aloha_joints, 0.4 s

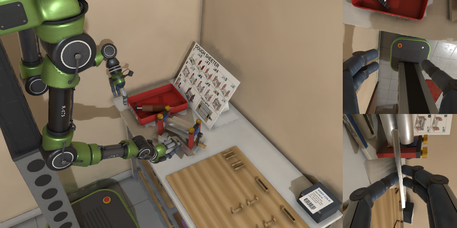R joints -1 -24 90 4 -33 -6, 450 -206 107, 95 7 -29, 29 2 96, 2, tips 0 -9 144, 12 9 147, -12 9 146. L joints 1 -17 116 41 -97 94, 351 156 193, 0 0 -100, 0 -100 0, 69, tips 0 44 145, 12 -43 146, -12 -42 146. Torso joints 830. Base. Camera -94 -996 1223, 39 61 -69, 84 -55 0
[0.025, -0.297, 2.017, 0.708, -1.697, 1.648, 0.55, 0.000, 0.044, 0.145, 0.012, -0.043, 0.146, -0.012, -0.042, 0.146, -0.009, -0.423, 1.569, 0.062, -0.569, -0.101, 0.01, 0.000, -0.009, 0.144, 0.012, 0.009, 0.147, -0.012, 0.009, 0.146, 0.830, 0.000, 0.000, 0.000]

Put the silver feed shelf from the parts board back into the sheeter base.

[0.025, -0.298, 2.017, 0.708, -1.697, 1.648, 0.55, 0.000, 0.043, 0.145, 0.012, -0.043, 0.146, -0.012, -0.043, 0.146, -0.052, -0.408, 1.388, 0.793, -0.250, -0.944, 0.00, 0.000, 0.015, 0.131, 0.012, -0.012, 0.136, -0.012, -0.011, 0.135, 0.830, 0.000, 0.000, 0.000]
